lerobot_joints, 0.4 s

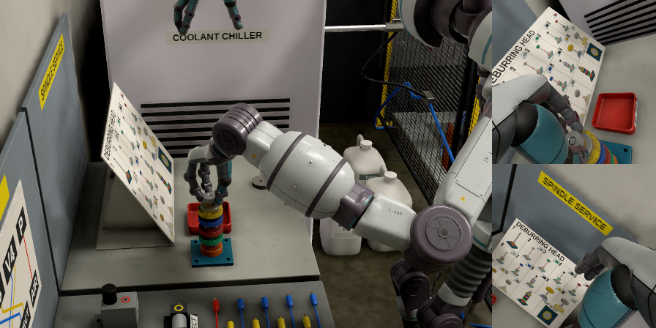R joints -9 138 28 117 94 -45 61, 650 -240 456, 0 0 -100, 100 0 0, 119, tips 21 -14 152, 30 130 154, 6 130 155. L joints 62 34 -41 97 68 -78 -18, 724 101 172, 0 0 -100, -50 86 0, 20, tips 25 -36 153, 32 -76 155, 5 -76 155. Torso joints 537. Camera 959 1408 1033, -20 -84 -51, -97 24 0
{"right_j1.pos": -8.8, "right_j2.pos": 138.2, "right_j3.pos": 28.1, "right_j4.pos": 117.3, "right_j5.pos": 94.4, "right_j6.pos": -44.7, "right_j7.pos": 61.2, "right_grip.pos": 100, "right_thumb_x.pos": 21.3, "right_thumb_y.pos": -13.6, "right_thumb_z.pos": 151.9, "right_index_x.pos": 30.0, "right_index_y.pos": 129.6, "right_index_z.pos": 153.6, "right_middle_x.pos": 5.7, "right_middle_y.pos": 130.3, "right_middle_z.pos": 154.5, "left_j1.pos": 62.4, "left_j2.pos": 34.4, "left_j3.pos": -40.7, "left_j4.pos": 97.4, "left_j5.pos": 68.4, "left_j6.pos": -77.5, "left_j7.pos": -17.5, "left_grip.pos": 17, "left_thumb_x.pos": 25.4, "left_thumb_y.pos": -36.2, "left_thumb_z.pos": 152.8, "left_index_x.pos": 31.9, "left_index_y.pos": -76.4, "left_index_z.pos": 154.9, "left_middle_x.pos": 5.3, "left_middle_y.pos": -76.3, "left_middle_z.pos": 154.5, "t1.pos": 536.8}

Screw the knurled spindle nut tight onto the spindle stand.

{"right_j1.pos": -8.9, "right_j2.pos": 138.3, "right_j3.pos": 28.1, "right_j4.pos": 117.2, "right_j5.pos": 94.4, "right_j6.pos": -44.7, "right_j7.pos": 61.2, "right_grip.pos": 100, "right_thumb_x.pos": 21.2, "right_thumb_y.pos": -13.5, "right_thumb_z.pos": 151.9, "right_index_x.pos": 30.0, "right_index_y.pos": 129.5, "right_index_z.pos": 153.6, "right_middle_x.pos": 5.7, "right_middle_y.pos": 130.2, "right_middle_z.pos": 154.5, "left_j1.pos": 62.6, "left_j2.pos": 34.4, "left_j3.pos": -40.7, "left_j4.pos": 97.1, "left_j5.pos": 68.8, "left_j6.pos": -77.7, "left_j7.pos": -18.2, "left_grip.pos": 18, "left_thumb_x.pos": 25.5, "left_thumb_y.pos": -34.8, "left_thumb_z.pos": 152.9, "left_index_x.pos": 31.7, "left_index_y.pos": -77.5, "left_index_z.pos": 154.9, "left_middle_x.pos": 5.1, "left_middle_y.pos": -77.1, "left_middle_z.pos": 154.4, "t1.pos": 536.8}
